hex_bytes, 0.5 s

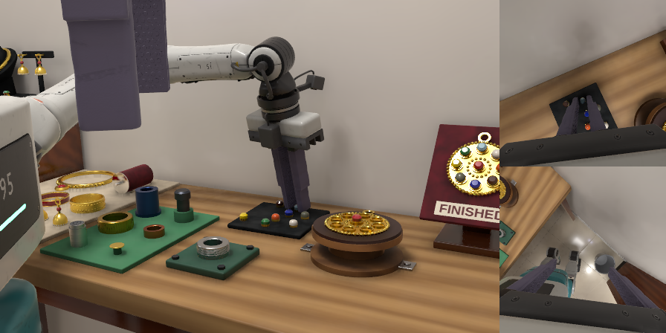R -63 28 301, 0 100 0, 5 0 -100, 128. L 74 304 948, 16 97 16, 71 0 -71, 20. Base. Camera 331, -1 24 97, 100 3 0

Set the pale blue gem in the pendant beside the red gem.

8008008008008008000007FB8028128017FD7FBFFF800800800
